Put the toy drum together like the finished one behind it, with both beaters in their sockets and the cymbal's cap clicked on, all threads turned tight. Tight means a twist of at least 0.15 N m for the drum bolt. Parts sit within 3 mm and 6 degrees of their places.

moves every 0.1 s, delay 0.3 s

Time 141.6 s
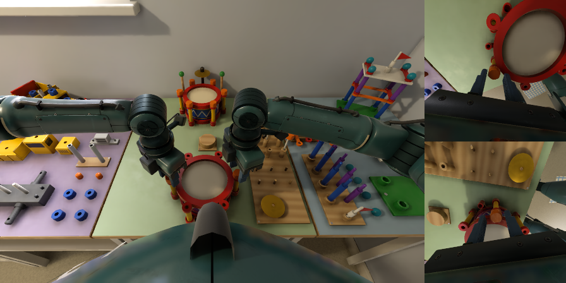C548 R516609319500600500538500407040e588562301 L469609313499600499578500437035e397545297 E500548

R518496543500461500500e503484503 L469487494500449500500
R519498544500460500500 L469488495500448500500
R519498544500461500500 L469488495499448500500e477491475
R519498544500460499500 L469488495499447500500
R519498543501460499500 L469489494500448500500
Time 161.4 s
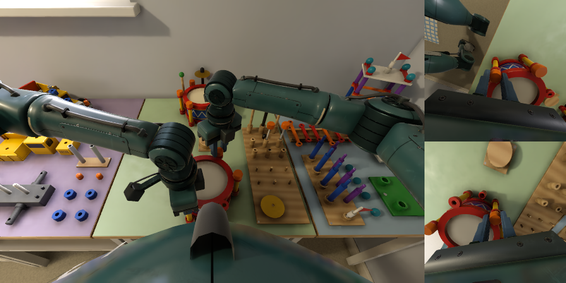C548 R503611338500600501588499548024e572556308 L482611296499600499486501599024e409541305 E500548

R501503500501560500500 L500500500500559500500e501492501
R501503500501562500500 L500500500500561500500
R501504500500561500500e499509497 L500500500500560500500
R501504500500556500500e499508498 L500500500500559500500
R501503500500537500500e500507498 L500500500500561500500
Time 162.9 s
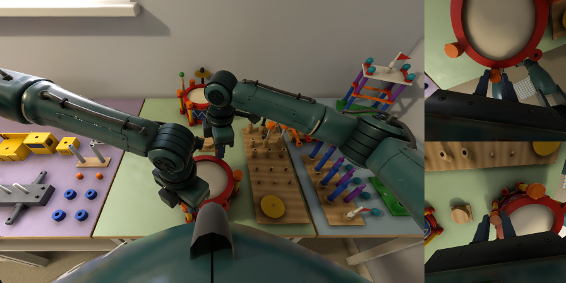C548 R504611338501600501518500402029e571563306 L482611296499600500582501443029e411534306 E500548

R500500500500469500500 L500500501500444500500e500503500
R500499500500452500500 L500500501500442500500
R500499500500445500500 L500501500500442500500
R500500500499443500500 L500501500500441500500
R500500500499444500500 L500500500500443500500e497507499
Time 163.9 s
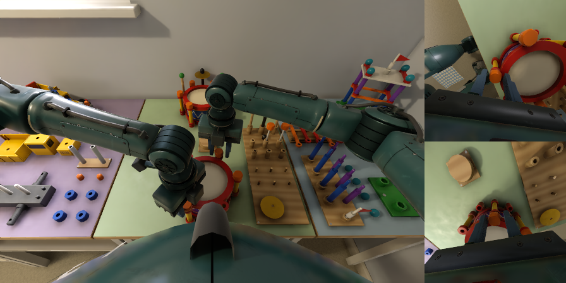C548 R504613338501600501599499490036e572559307 L482612296499600500543501590035e409541305 E500548

R500500500500444500500 L500500500500442500500
R500499500500443500500 L500500500500442500500
R500499500500443499500 L500500500500442500500e498506499
R500500500500443499500 L500500500500442500500
R500500500499444500500e501492501 L500500500500443500500
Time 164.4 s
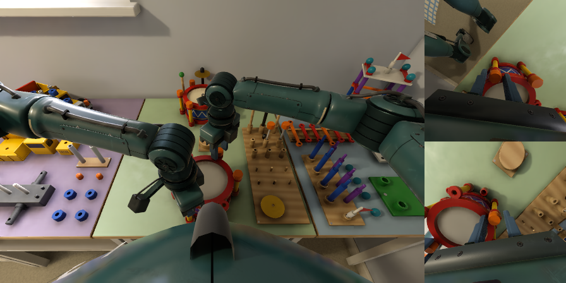C548 R504612338501600501557499582036e572554309 L482611296499600499440500580035e409544304 E500548

R500500500499443500500 L500500500500442500500
R500500500500443500500 L500501500500441500500
R500500500500443500500 L500500500500442500500
R501499500500442500500 L500500500500442500500e499508498
R500500500500443499500 L500500500500446500500
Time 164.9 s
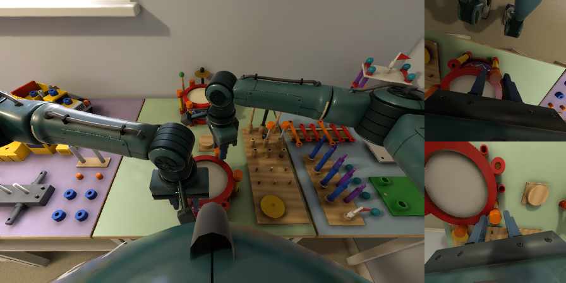C548 R504611338501600500448500585036e572550309 L482611296499600499403499475035e408549303 E500548

R500500500500443499500e500492501 L500500500500466500500
R500500500500448500500 L500500500500488500500
R500499500500467500500
R500500500500488500500
hold
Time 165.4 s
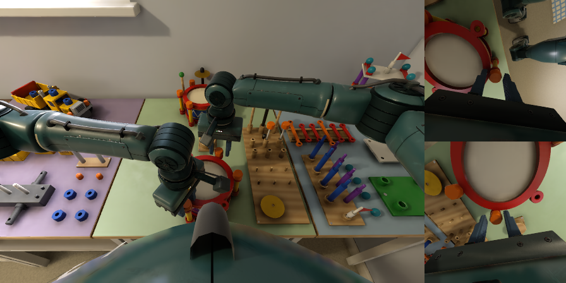C548 R504611338501600501400501506036e572548310 L482611296499600499454499411035e407553302 E500548

hold
R500499501500500500482 L500500500500500500483
R499499500500504500500
R499499500500525500500
R499500500500547500500 L501500499500504500500
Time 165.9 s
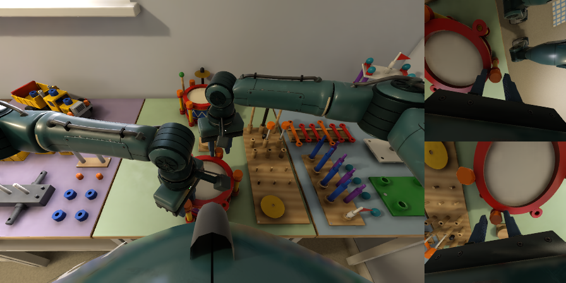C548 R504611338501600501403501476036e572548310 L482611296499600499455499411035e407553302 E500548

R500500500500558500500e499502500 L501500499500525500500
R500500500500560500500 L500500500500548500500
R500500500500560500500 L500500500500558500490
R500500500500560500490 L500500500500559500500e500488503
R500500500501560500500 L500500500500559499500
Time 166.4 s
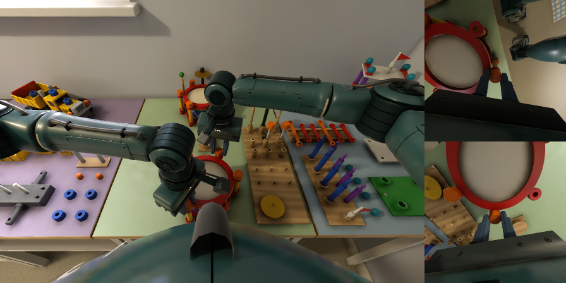C548 R504611338501600500406501533025e572549310 L482611296499600499443499418024e408552302 E500548

R500500500501560500500e501503499 L500500500500560500500
R500500500501560500500 L500500500500560500500
R500500501501560500500 L500500500500560500500
R499500501501560500500 L500500500500560500500e501489502
R500500501501560500500 L500500499500560500500
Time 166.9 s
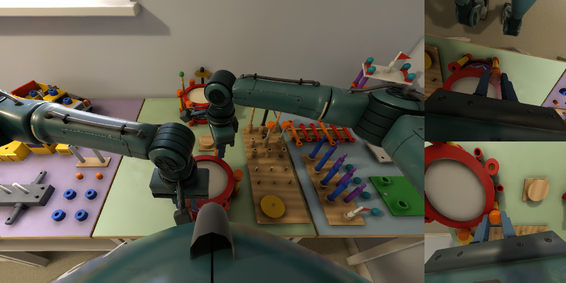C548 R504611338501600500489500599024e572551309 L482611296499600500401499514024e408546304 E500548

R500500500501560500500e500504499 L500500499500560500500
R500500500501559500500 L500500499500560500500
R500500500501559500500 L500500500500559500500
R500500500501560499500 L500500500500560500500
R500500501501560499500 L500500500500560500500
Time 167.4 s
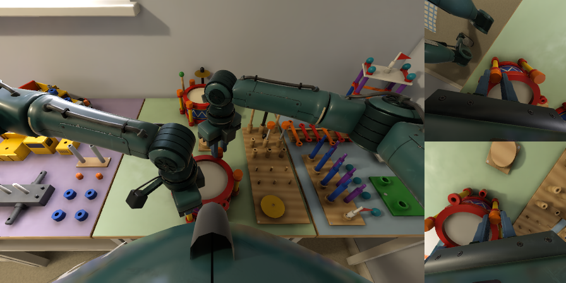C548 R503611338501600500585500553024e572555308 L482611296499600500470500595024e409542305 E500548

R500500500501560500500e498506499 L500500499500560500500e503490501
R501500500501559500500 L500500499500559500500
R501500500500560500500 L500500500500560500500
R500500500500560500500 L500500500500560500500
R500500500500556500500e498507498 L500500500500560500500
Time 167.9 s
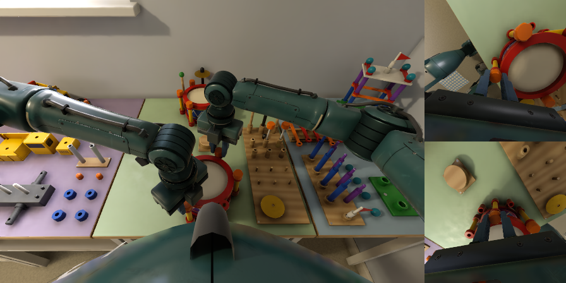C548 R503611338500600500585500448024e571559307 L482612296499600500572501570024e410538305 E500548

R500500500500535500500 L500500500500560500500
R500500500500513499500 L500500500500556500500e504491501
L500500500500535500500
R500500500500500500500 L500500500500513500500
hold
